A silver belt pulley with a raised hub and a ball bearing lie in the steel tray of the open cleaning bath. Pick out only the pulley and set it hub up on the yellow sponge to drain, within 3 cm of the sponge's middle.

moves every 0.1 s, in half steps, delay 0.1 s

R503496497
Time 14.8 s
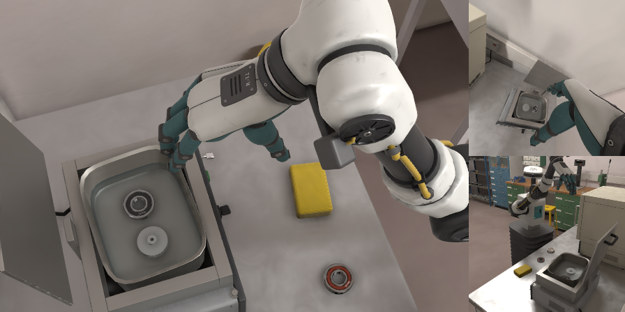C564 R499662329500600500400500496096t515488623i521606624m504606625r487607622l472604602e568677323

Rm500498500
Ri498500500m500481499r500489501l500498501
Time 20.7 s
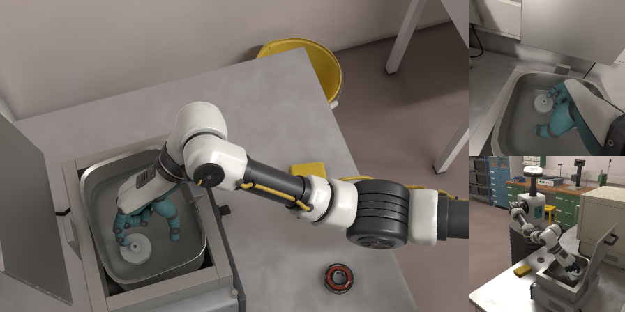C564 R464759341502591460400500494045t515506625i516588626m506544575r490540566l479539559e558746344

R497496495500538500500
R498498493500538500500
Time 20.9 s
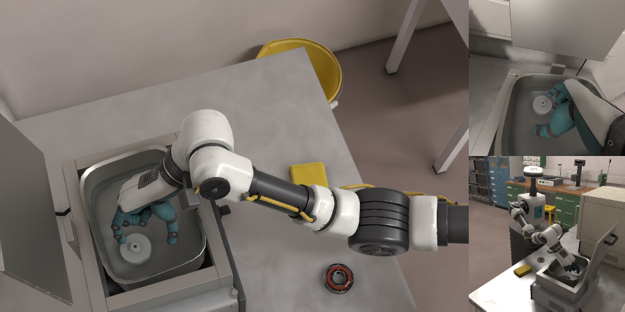C564 R463759341497591460400500508045t515506625i516588626m506544575r490540566l479539559e558749342

R498496493500538500500
R495496493500538500500
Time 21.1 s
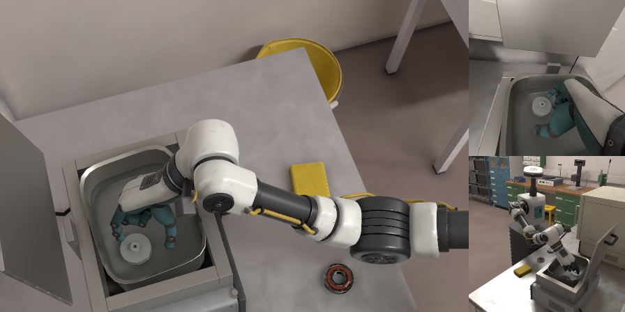C564 R462759341492591460402500521045t515506625i516588626m506544575r490540566l479539559e559752339

R495496493500538500500
R496498492502538501500
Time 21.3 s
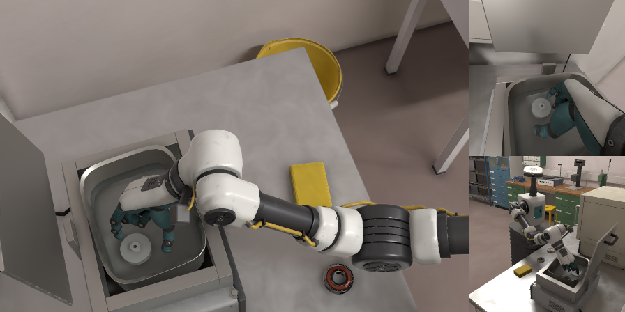C564 R461759340487591461406500533045t515506625i516588626m506544575r490540566l479539559e559754336

R498498493502534501500
R495496493500528500500
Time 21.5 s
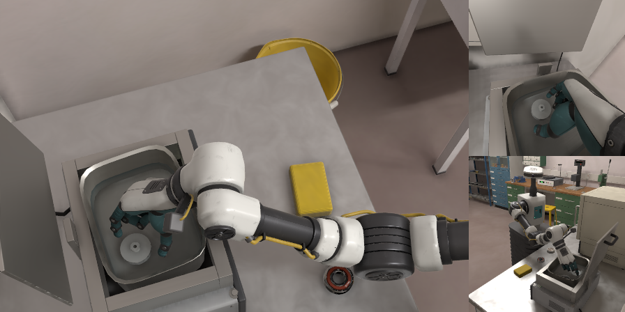C564 R461759340482591464411500545045t515506625i516588626m506544575r490540566l479539559e560755333

R492496494501518498500
R491496492501510498500
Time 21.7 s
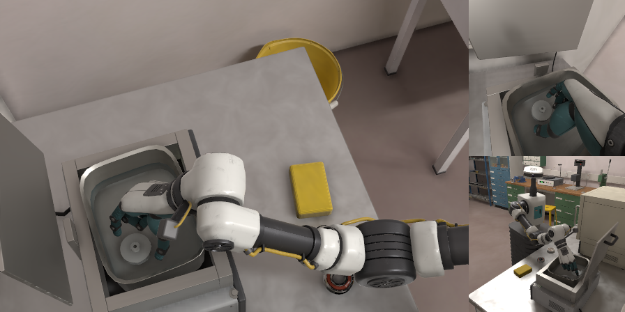C564 R460759339479591465415500553045t515506625i516588626m506544575r490540566l479539559e560756331

hold
hold
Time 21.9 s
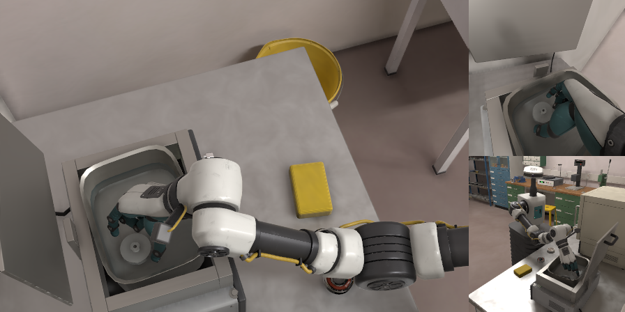C564 R459759339478592466416501555045t515506625i516588626m506544575r490540566l479539559e559755329

hold
R501504498
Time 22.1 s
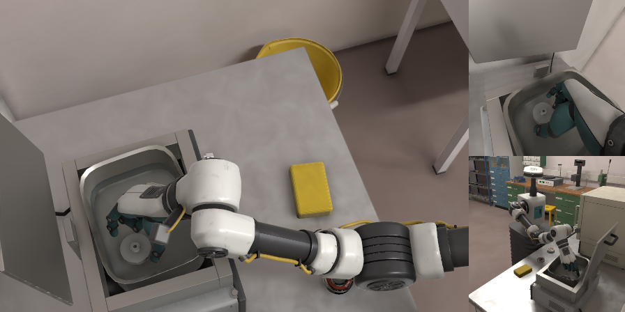C564 R459759339478592466416500555045t515506625i516588626m506544575r490540566l479539559e559754329

R500512497500498503500
R498518499
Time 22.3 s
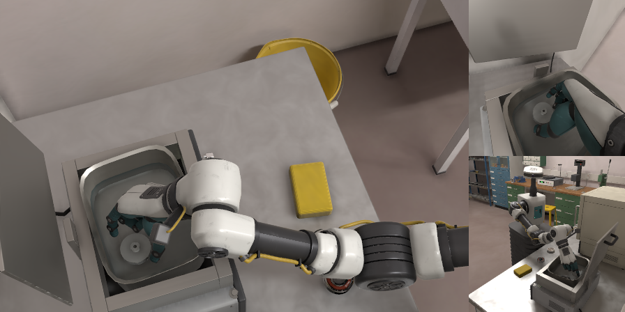C564 R458760339478592466416500555045t515506625i516588626m506544575r490540566l479539559e559754329

R500518500
R501518498
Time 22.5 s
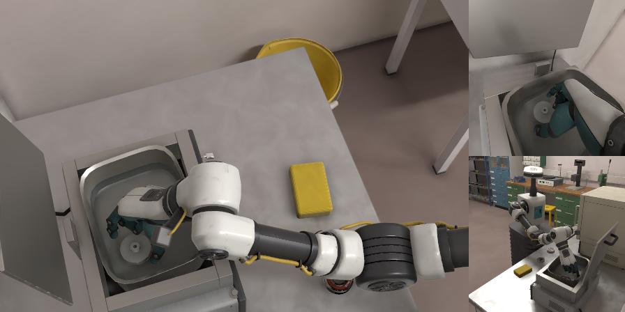C564 R458762339478591466416500554045t515506625i516588626m506544575r490540566l479539559e560756329

R503518497
R503516497
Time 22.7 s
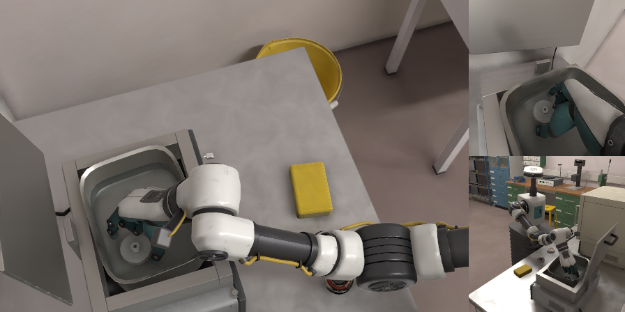C564 R458764339478591466416499554045t515506625i516588626m506544575r490540566l479539559e560757329

R501510498
R501506498
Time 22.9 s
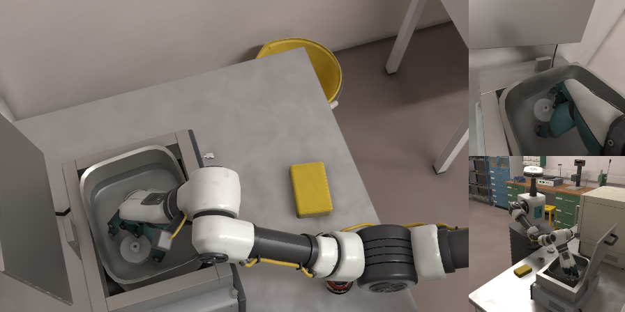C564 R458766339478591466416500554045t515506625i516588626m506544575r490540566l479539559e561758329

hold
R504502498
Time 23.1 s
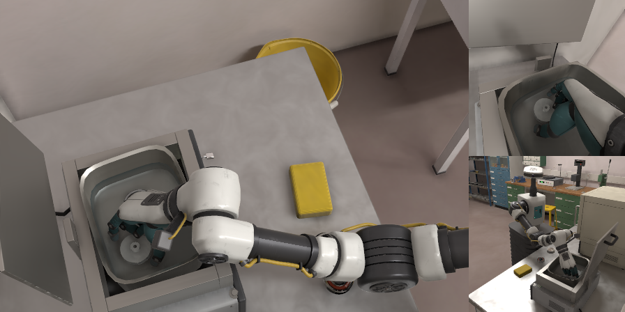C564 R458766339477591466416499554045t516506625i516588626m506544575r490540566l479539559e561758329

hold
Rt499500500
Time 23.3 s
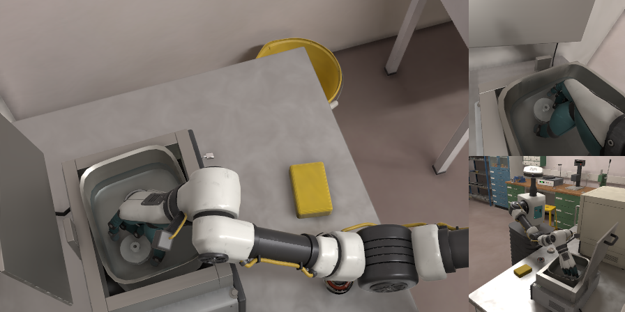C564 R458766339477591466416499554045t516506625i516588626m506544575r490540566l479539559e561758329

hold
hold
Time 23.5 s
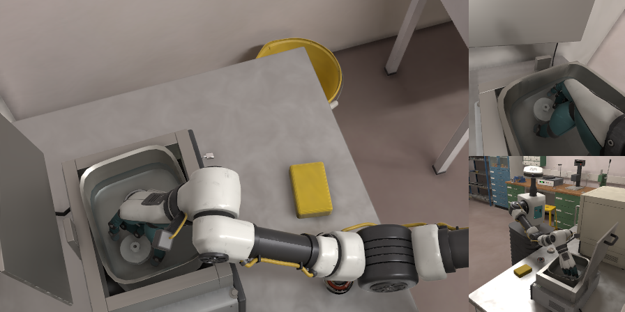C564 R458766339478591466416500554045t516506625i516588626m506544575r490540566l479539559e561758329

R503498497501500498500t499511500i500489500
R503494497
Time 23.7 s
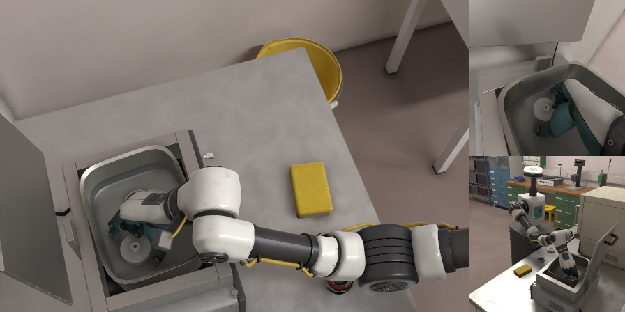C564 R458766339478591466416500554045t516506625i516588626m506544575r490540566l479539559e561758329

Ri500490500
R503494497t499509500i499488500
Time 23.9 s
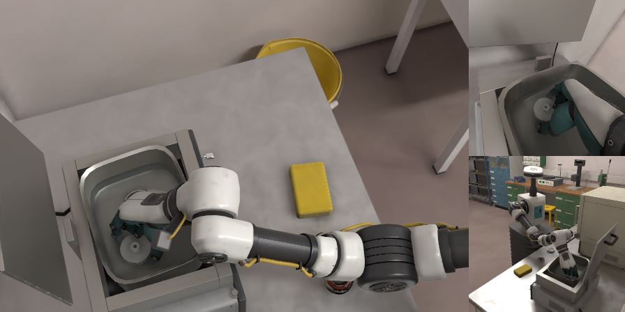C564 R458766339479592466416500554032t516514625i516578626m506544575r490540566l479539559e560758329

Rt499504500i499494500
Rt500505499i500492498m500500499r500500499
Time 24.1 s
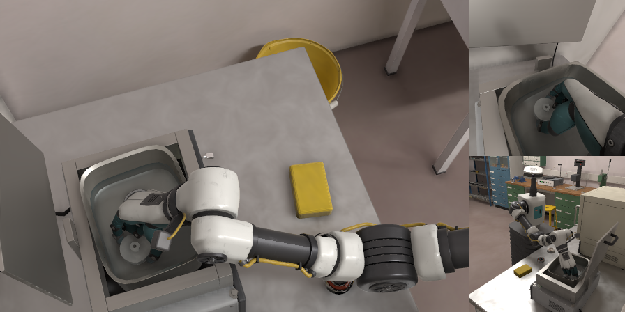C564 R458766339478592466416500554029t515516625i515576626m506544574r490540566l479539559e560758329

Rt501515497i502484496m500500497r500500497l500500498
R503492497t502522496i503477495l501500497
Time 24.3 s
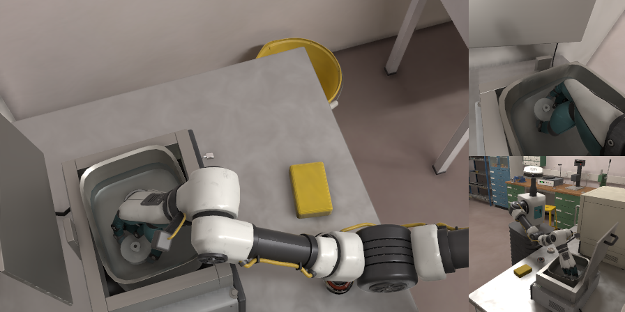C564 R458766339478592466416500554029t515515625i515575626m506544574r490540566l479539559e560758329

R503484497m500500497r500500497
R503470497m500500497r500500497l501501498
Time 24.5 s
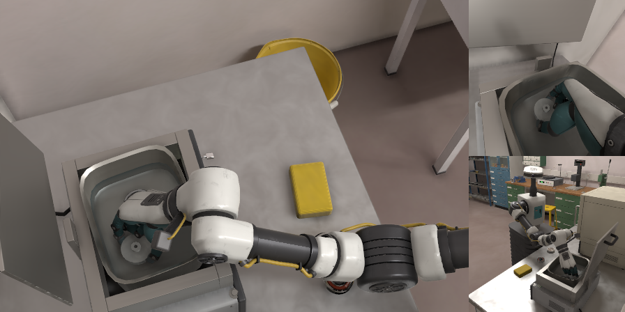C564 R458766339478592466416500554028t515516624i515574625m506544572r490540564l479539557e560758329

R504452498m500500497r500500497l501500498
R504432498m500500497r500500497l500500498
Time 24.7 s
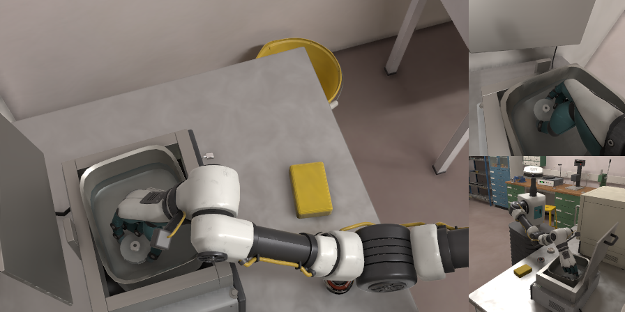C564 R458763339478592466416500554028t515516625i515574626m506544570r490540562l479540556e560757329

R503414500
R515404510501494498500m500500497r500501497l500500498
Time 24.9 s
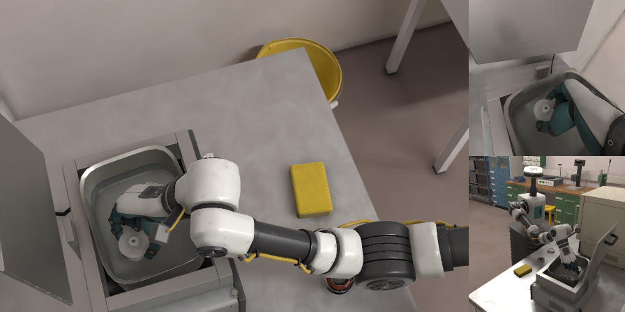C564 R458756339478592466416500554028t515515625i515574626m506544568r490540560l479540554e559754329

R535406526501484498500
R556422545500472500500m500500497r500501497l500501498
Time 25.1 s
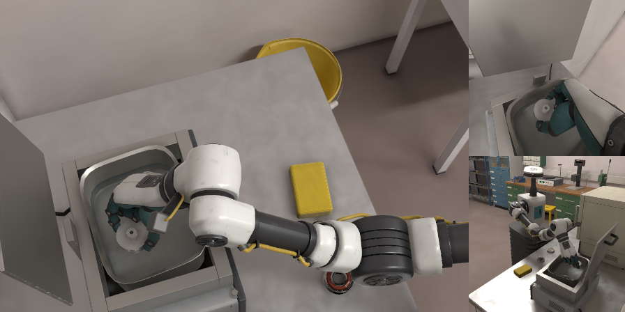C564 R460747340480592466415500552028t515515625i515574626m506544566r490541559l479540553e557748329

R570446559500466500500
R580468567500464500500m500501498r500501498l500501499
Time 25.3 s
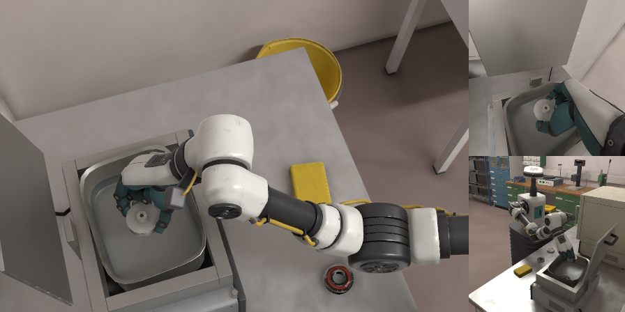C564 R465740345483592464410500543028t515515625i515574626m506544565r490541557l479540552e556746334

R581482568500462500500
R582490567498462499500
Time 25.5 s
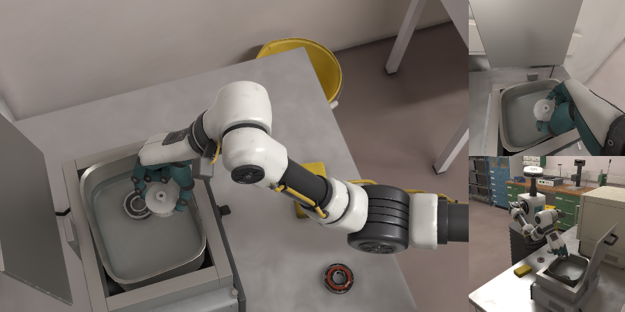C564 R473738352487592463405500533029t515515625i515574626m506545564r490542556l478541552e558748342

R585498566498462499500m500500499r499502499l500501499
R588506563500462500500
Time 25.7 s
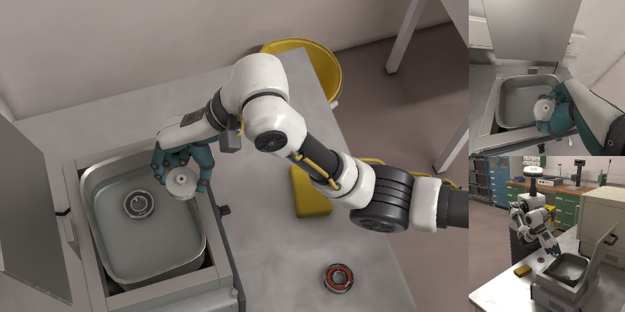C564 R481737358492592461402500520029t515515625i515574626m506545563r490542556l478541552e561750352

R590516560500462500500
R591524553498462499500
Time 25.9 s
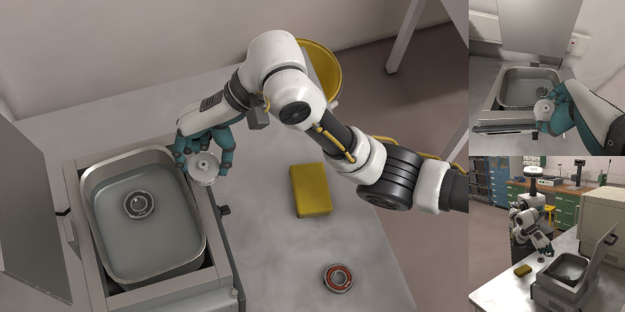C564 R490739364497592461400500508029t515515625i515574626m506545563r490543555l478542551e566752363

R590534544498462499500
R589544536498462499500
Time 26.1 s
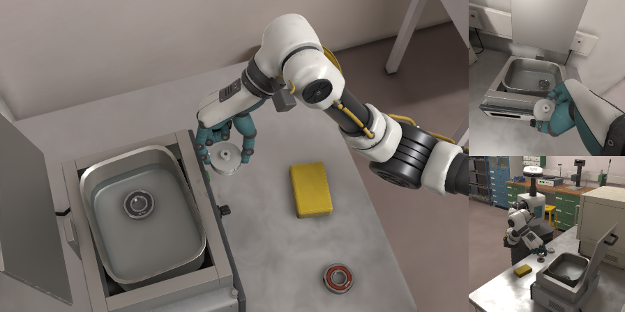C564 R498741369502592461400500495029t515515625i515574626m506545563r490543555l478542551e573754374

R588552528498462499500
R585560519498462499500
